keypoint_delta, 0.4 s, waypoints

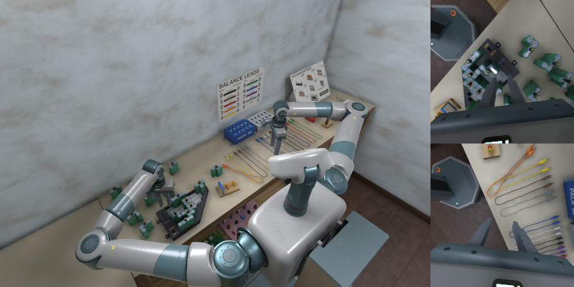R 290 906 958, 0 100 0, -12 0 99, 60. L -288 965 655, 0 100 3, -100 0 -2, 30. Base. Camera 1093, -3 66 75, 100 5 0

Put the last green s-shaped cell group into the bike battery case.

R499500500500499499501499499 L379502546489497500477497546 B500500500
